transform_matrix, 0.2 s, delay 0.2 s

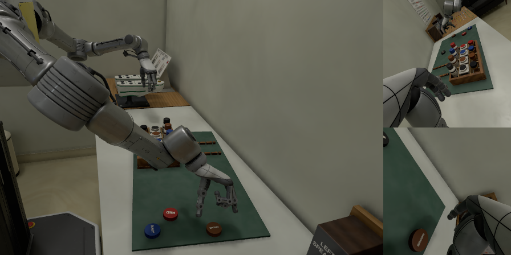R 617 -534 94, -7 -42 -91, 99 -16 0, 70, tips 9 -5 134, 20 108 136, 6 54 104, -11 43 71. L 573 309 211, 0 0 -100, -34 94 0, 60, tips 12 -13 134, 26 -89 136, 7 -89 135, -11 -44 71. Base. Camera 310 -1050 636, 33 84 -43, 94 -34 7
right matrix: 0.144 0.987 -0.066 0.617 0.894 -0.158 -0.419 -0.534 -0.424 0.001 -0.906 0.094; gripper: 0.070; thumb: 0.009 -0.005 0.134; index: 0.020 0.108 0.136; middle: 0.006 0.054 0.104; ring: -0.011 0.043 0.071
left matrix: -0.940 -0.340 -0.003 0.573 -0.340 0.940 0.001 0.309 0.002 0.002 -1.000 0.211; gripper: 0.060; thumb: 0.012 -0.013 0.134; index: 0.026 -0.089 0.136; middle: 0.007 -0.089 0.135; ring: -0.011 -0.044 0.071
base: 0.000 0.000 0.000

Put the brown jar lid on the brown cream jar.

right matrix: 0.143 0.987 -0.066 0.617 0.894 -0.158 -0.419 -0.534 -0.424 0.001 -0.906 0.094; gripper: 0.074; thumb: 0.008 -0.010 0.133; index: 0.016 0.112 0.134; middle: 0.007 0.047 0.080; ring: -0.011 0.044 0.070
left matrix: -0.940 -0.340 -0.003 0.573 -0.340 0.940 0.000 0.309 0.003 0.001 -1.000 0.212; thumb: 0.013 -0.013 0.134; index: 0.026 -0.089 0.135; ring: -0.011 -0.044 0.072
